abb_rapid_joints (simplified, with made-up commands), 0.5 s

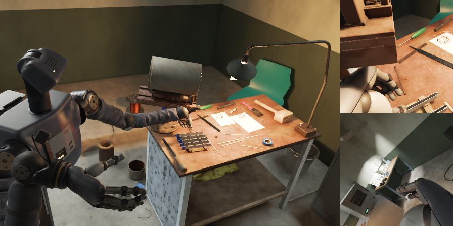R joints 62 44 -1 128 51 -92 116, 509 -252 644, 65 76 -10, 75 -65 -10, 96, tips 15 -12 123, 21 106 124, 4 106 125, -13 107 122, -28 104 102. L joints 18 43 22 57 -7 -69 97, 433 791 87, 37 21 -90, 50 -86 0, 16, tips 15 -32 124, 21 -63 125, 4 -62 125, -12 -64 122, -28 -66 109. Torso joints 729. Base. Camera 722 -706 1135, -23 81 -54, 94 32 7
T_ROB_R: MoveAbsJ [61.6,43.8,-0.8,127.6,51.5,-92.1,116.2], v10, fine, tool0;
T_ROB_R: g_MoveTo 96.0;
T_ROB_R: Set_thumb [14.9,-12.0,123.1];
T_ROB_R: Set_index [21.1,105.6,124.2];
T_ROB_R: Set_middle [3.9,106.3,125.3];
T_ROB_R: Set_ring [-12.6,106.7,121.6];
T_ROB_R: Set_little [-28.2,104.4,102.2];
T_ROB_L: MoveAbsJ [18.1,43.5,21.8,57.0,-7.1,-69.0,97.4], v10, fine, tool0;
T_ROB_L: g_MoveTo 15.9;
T_ROB_L: Set_thumb [15.3,-31.5,124.3];
T_ROB_L: Set_index [21.0,-62.6,125.1];
T_ROB_L: Set_middle [4.1,-62.3,125.0];
T_ROB_L: Set_ring [-12.5,-63.6,121.7];
T_ROB_L: Set_little [-27.7,-65.6,109.4];
Set_torso [728.8];
Set_base [0.0,0.0,0.0];

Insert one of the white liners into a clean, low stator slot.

T_ROB_R: MoveAbsJ [61.5,43.8,-0.8,127.5,51.4,-92.0,116.2], v10, fine, tool0;
T_ROB_L: MoveAbsJ [23.8,42.1,18.3,44.4,-10.9,-60.2,100.6], v150, fine, tool0;
T_ROB_L: g_MoveTo 16.0;
T_ROB_L: Set_thumb [15.4,-31.3,124.4];
T_ROB_L: Set_index [21.0,-62.3,125.0];
T_ROB_L: Set_middle [4.1,-62.5,125.1];
T_ROB_L: Set_ring [-12.5,-63.9,121.7];
